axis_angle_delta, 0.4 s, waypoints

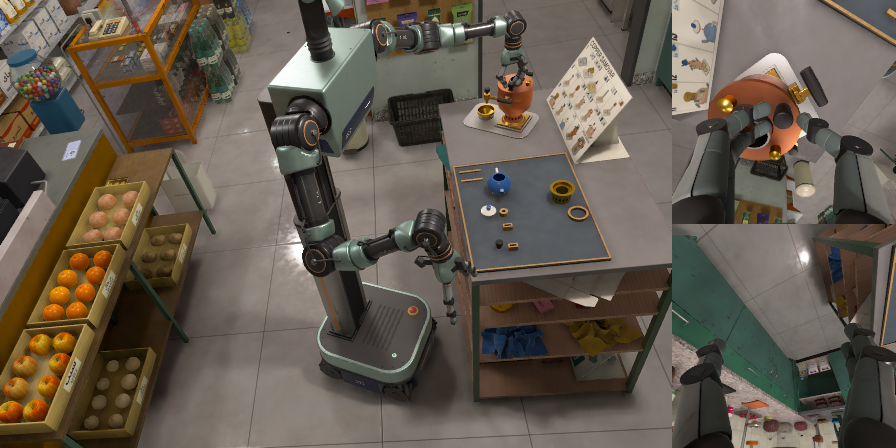R 520 -349 1143, 29 0 -96, 0 100 0, 126, tips 0 -75 146, 12 74 147, -12 74 147. L 414 686 1086, 0 0 -100, -72 -69 0, 27, tips 0 23 145, 12 -22 146, -12 -22 146. Base. Camera 768 -1124 2268, -42 57 -70, 89 42 -19

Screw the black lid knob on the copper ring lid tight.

right position: 0.0 -0.1 0.0; thumb: 0.0 0.0 0.0; index: 0.0 0.0 0.0; middle: 0.0 0.0 0.0
left position: 0.1 0.1 0.0; rotation: 0.01 0.00 1.00 49.6; gripper: 2.8; thumb: 0.0 0.0 0.0; index: 0.0 0.0 0.0; middle: 0.0 0.2 0.0
base: 0.0 0.0 0.1
